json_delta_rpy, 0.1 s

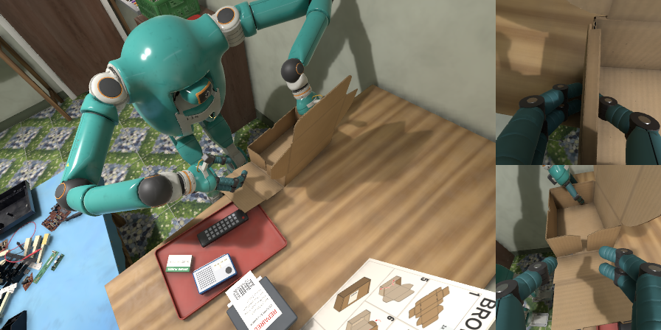R 493 -78 953, -4 84 -54, 100 -1 -8, 51, tips 0 -35 146, 12 33 147, -12 33 146. L 501 276 846, 49 10 -86, 13 -99 -4, 4, tips 0 20 144, 12 -2 145, -12 -1 146. Base. Camera 883 -214 1523, -53 25 -81, 60 78 -16

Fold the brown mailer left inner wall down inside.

{"right": {"position": {"x": -2.1, "y": -7.7, "z": -2.1}, "rotation": {"roll": -1.7, "pitch": 3.8, "yaw": -4.5}}, "left": {"grip": 0.00}}
